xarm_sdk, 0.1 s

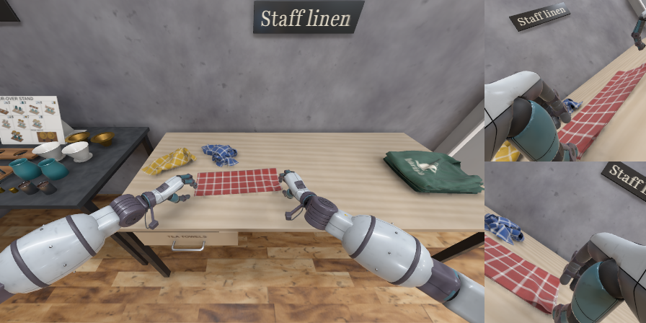R 715 -199 866, 57 10 -82, 80 14 58, 35, tips 22 30 153, 30 86 154, 6 85 154. L 684 243 868, 49 -34 -80, -66 46 -60, 35, tips 21 -31 153, 30 -86 154, 6 -86 154. Base. Head 0 40. Camera 200 0 1454, 76 0 -64, 0 -100 0
right.set_servo_cartesian([715.4, -199.1, 866.2, 144.6, 0.0, 100.0])
right.set_gripper_position(250)
right.move_thumb(21.5, 30.3, 153.4)
right.move_index(29.6, 85.9, 154.2)
right.move_middle(6.1, 85.5, 154.3)
left.set_servo_cartesian([683.8, 242.8, 867.6, -143.4, -0.1, -124.8])
left.set_gripper_position(248)
left.move_thumb(21.4, -30.7, 152.7)
left.move_index(30.0, -85.8, 154.4)
left.move_middle(6.2, -86.0, 154.3)
base.move(0.0, 0.0, 0.0)
head.move(0.0, 40.1)

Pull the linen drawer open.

right.set_servo_cartesian([711.6, -200.9, 868.8, 144.7, 0.0, 100.0])
right.move_thumb(21.7, 30.1, 153.5)
right.move_index(29.5, 86.0, 154.2)
right.move_middle(5.7, 85.3, 154.7)
left.set_servo_cartesian([678.8, 244.2, 870.4, -143.4, -0.1, -124.8])
left.set_gripper_position(247)
left.move_thumb(21.3, -30.5, 152.8)
left.move_index(29.8, -85.9, 154.2)
left.move_middle(6.2, -86.1, 154.2)
base.move(-0.2, 0.0, 0.0)
head.move(0.0, 40.0)
